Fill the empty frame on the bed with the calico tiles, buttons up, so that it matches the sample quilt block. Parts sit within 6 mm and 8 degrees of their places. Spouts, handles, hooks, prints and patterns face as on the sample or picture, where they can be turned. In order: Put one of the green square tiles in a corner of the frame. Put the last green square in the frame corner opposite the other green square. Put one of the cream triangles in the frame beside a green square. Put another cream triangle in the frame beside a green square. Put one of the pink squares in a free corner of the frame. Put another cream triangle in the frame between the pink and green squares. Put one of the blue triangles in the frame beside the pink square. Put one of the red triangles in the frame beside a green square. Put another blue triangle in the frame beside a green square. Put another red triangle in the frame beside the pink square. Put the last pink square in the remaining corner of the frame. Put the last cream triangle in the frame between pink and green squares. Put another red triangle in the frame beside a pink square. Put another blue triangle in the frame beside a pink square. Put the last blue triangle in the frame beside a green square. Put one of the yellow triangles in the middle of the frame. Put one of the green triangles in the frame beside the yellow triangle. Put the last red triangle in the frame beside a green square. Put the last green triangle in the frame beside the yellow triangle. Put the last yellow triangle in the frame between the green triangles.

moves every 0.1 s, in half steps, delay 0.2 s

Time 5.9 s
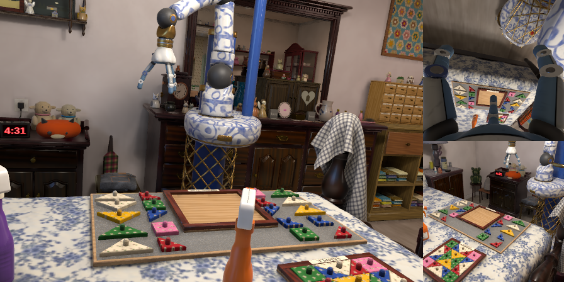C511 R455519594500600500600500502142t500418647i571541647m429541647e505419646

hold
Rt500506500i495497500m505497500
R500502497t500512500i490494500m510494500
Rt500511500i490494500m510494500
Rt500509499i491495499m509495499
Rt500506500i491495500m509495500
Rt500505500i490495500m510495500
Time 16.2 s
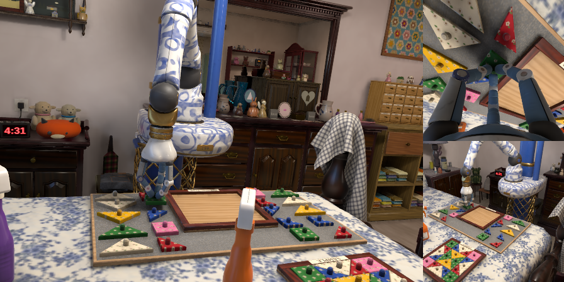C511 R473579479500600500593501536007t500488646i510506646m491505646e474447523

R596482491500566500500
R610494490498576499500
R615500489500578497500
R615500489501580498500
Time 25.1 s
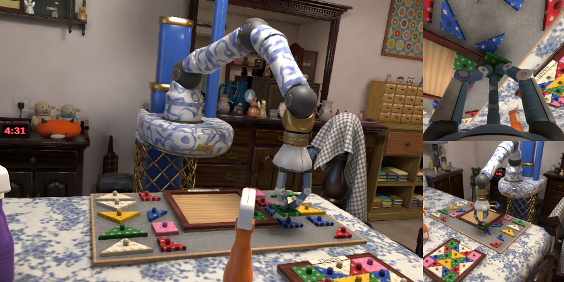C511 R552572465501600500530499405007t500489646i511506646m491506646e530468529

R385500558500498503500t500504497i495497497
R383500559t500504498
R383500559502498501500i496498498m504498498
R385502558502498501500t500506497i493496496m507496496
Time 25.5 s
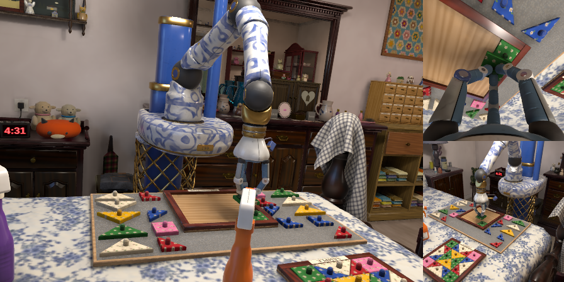C511 R528572477501600499531499405007t500489646i511506646m490506646e521453533

R386502556502498501500t500507496i491495495m508495495
R387502557t500507497m508495496
R401504550502498501500
R420512540m508495496
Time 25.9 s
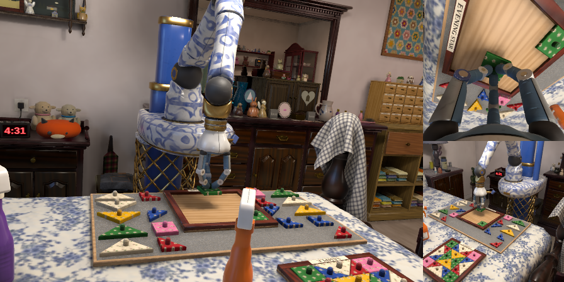C511 R504573489501600499533499406006t500490646i511506646m491506646e507443535

R443520528
R463526519t500506497i492496496m507495496
R482520509
R496510502t500505497i493497496m506496496
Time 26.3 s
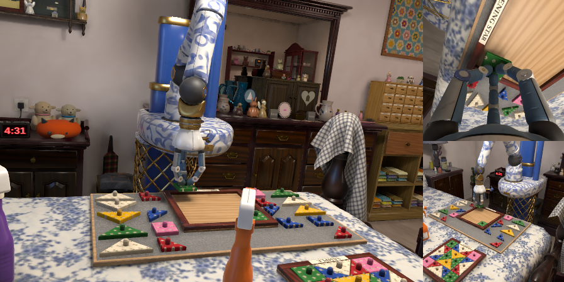C511 R489576497501600500534499406006t500490646i511506646m491506646e496440533

R500504500i494497497m506496497
hold
Rt500506497i492496496m507496496
Rt500507497i491495495m508495495
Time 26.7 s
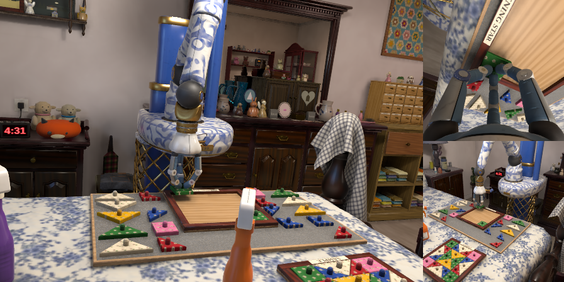C511 R488578498501600500534500406007t500490646i511507646m491506646e494441531

Rm509495495
hold
hold
R501502498500504500500m508495496
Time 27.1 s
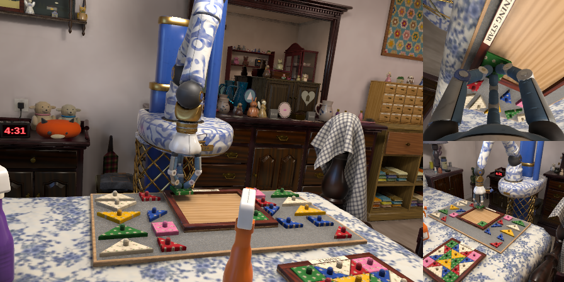C511 R488578498501600500533500406006t500490646i511506646m491506646e494441531

R503506497500512500500
R505508497500516500500
R504510498500514500500t500506497i493496496
R503510500m507496495
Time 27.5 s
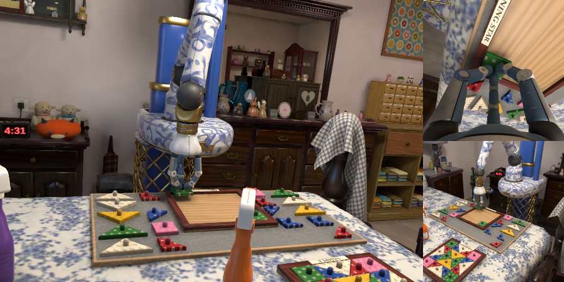C511 R488579497501600500528500404006t500490646i511506646m491506646e495442531

R500510500m507496496
R499510502
R496508502i491496496m508495496
R495506503
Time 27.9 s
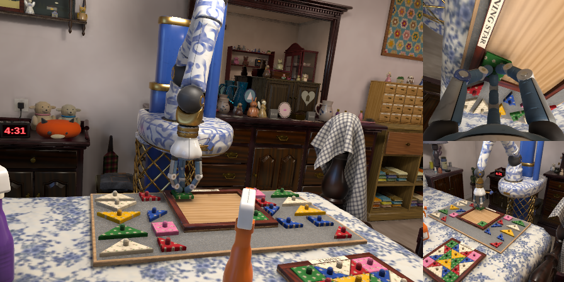C511 R489581497501600500524500403007t500490646i511506646m491506646e496443529

R495504503
R496502502
Ri493496496m507495496
hold
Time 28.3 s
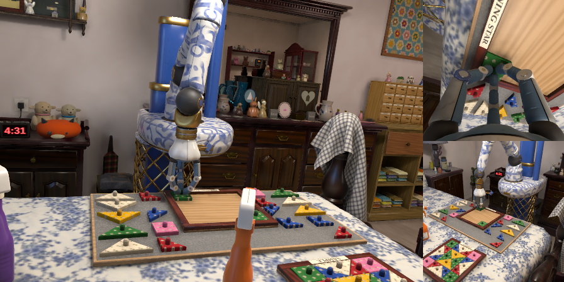C511 R488582498501600500524500403007t500490646i511507646m491506646e495444528

hold
Rt500504499i495498498m505497498
Rt500501500i499499500m501499500
Rt500499500i501500500m499500500
Rt500499500i501501500m499501500
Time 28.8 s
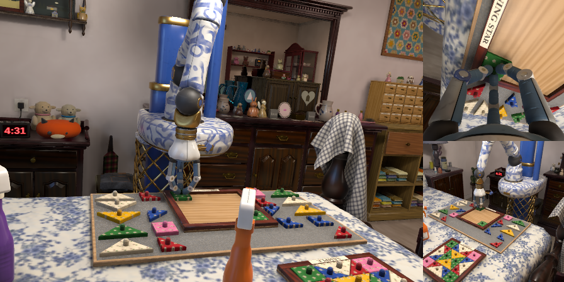C511 R487582498501600500524500403007t500490646i511507646m491506646e494444528

Rt500498499i502501499m498501499
Rt500497499m498501499
Rt500493500i506503500m494503500
Rt500487500i510506500m489506500
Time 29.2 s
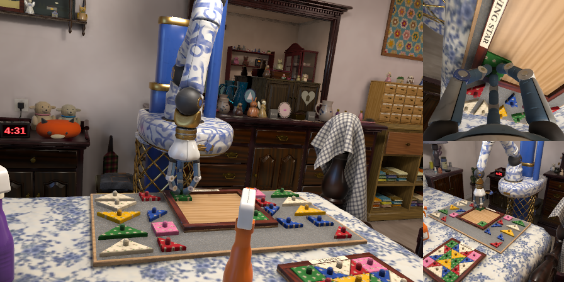C511 R487582498501600500524500403011t500488647i513508646m489507647e494444528

Ri508505501m490505501
Rt500493500
hold
Ri501500500
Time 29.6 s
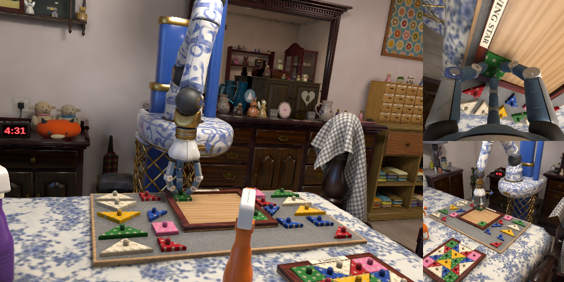C511 R487582498501600500524500403031t500476646i520512646m481512646e494444528

R500496500
R499486502
R497474500
R493464499
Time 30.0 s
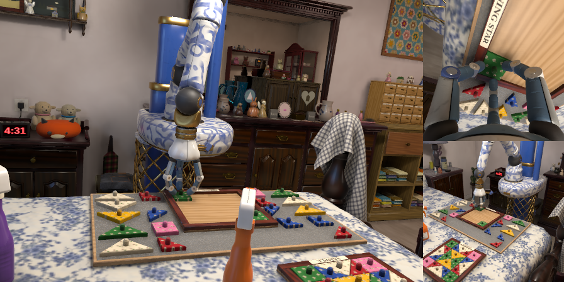C511 R487582498501600500524500403036t500474646i522513647m478513647e494444528

R483464496
R459474490
R432486482502498501500e471500494
R407496475e456508481
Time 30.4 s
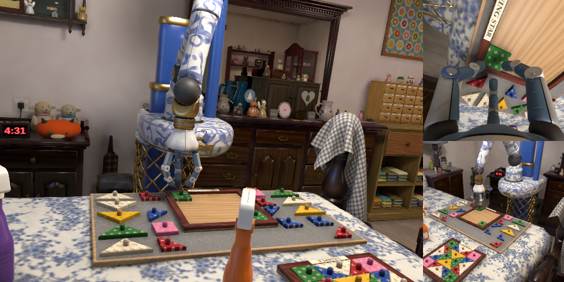C511 R485575497501600500524499403036t500474646i522513647m478513647e494440533

R391500472500496500500e442512476
R382500473
R388500472499496502500
R405506476
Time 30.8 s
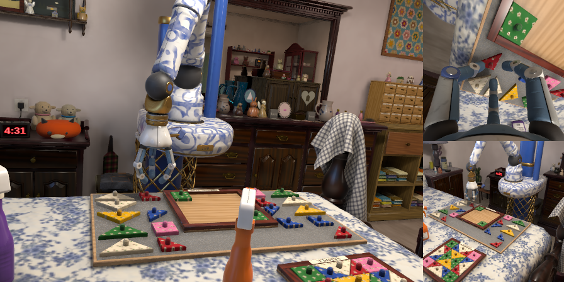C511 R464574492501600500526500403036t500474646i522513647m478513647e485441529

R424510481
R446516487
R466518490500498500500
R485514496
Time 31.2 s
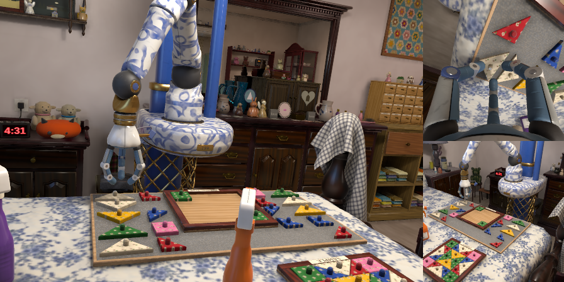C511 R446575487501600500528500404036t500474646i522513647m478513647e473445525

R497508500
hold
hold
R500500500
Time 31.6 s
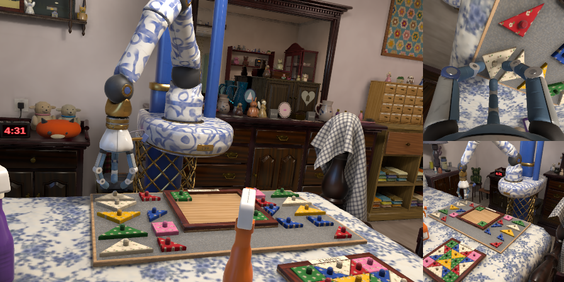C511 R443578486501600500528500404036t500474646i522513647m478513647e469448523

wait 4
R503520500t500503500i497498500m504498500
R506536499t500509500i492495500m509495500
R506530499t500511500i490494500m511494500
R503514500t500511500i490494500m507496500
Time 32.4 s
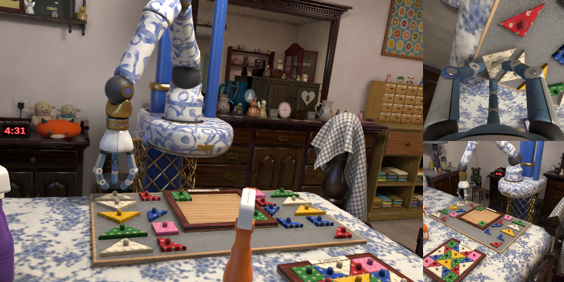C511 R443580486501600500528500404035t500475646i522513647m478513647e469449522

Rt500505500i495497499m505497499
Rt500502500m502499499
Rt500503498i495497497m506496497
R500498500t500506497i491495496m510494495
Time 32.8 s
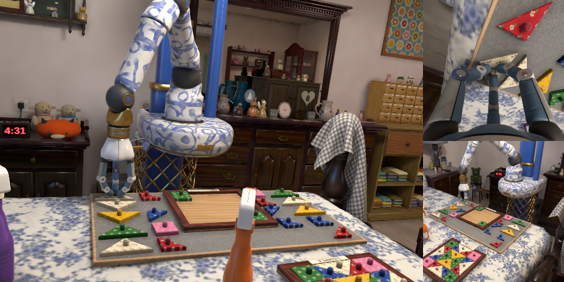C511 R444584486501600500528500404011t500487646i512506647m488507647e468451520

R500488500t500504498i493497497m508496497
R502478501500502500500
R506468499500506500500t500504498
R513462497500512500500m507496496
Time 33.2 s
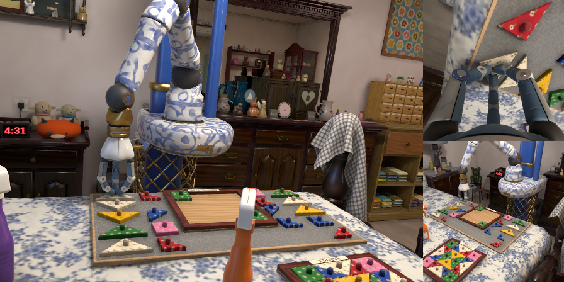C511 R444583486501600500528500404007t500488646i510505646m490506646e468451520

R532460496500528500500
R555462491500546500500
R578476487500566500500t500505498i494497497
R595492483500582500500i493496496m508495495
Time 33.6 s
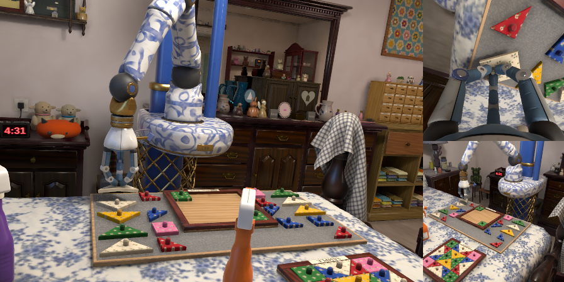C511 R447576486501600500518499402007t500488646i510505646m490506646e473446524

R603498482501588498500t500506497i492496496m509495495
R605500483501590498500e600516508
R604500485500590500500
R602500483500588500500
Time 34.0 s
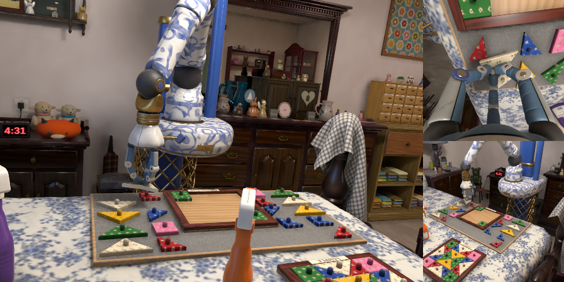C511 R466572482500600500464500407007t500488646i510505646m490505646e491445526

R588504485498576499500
R573512488498564499500
R552520491498546499500
R534524494500530500500
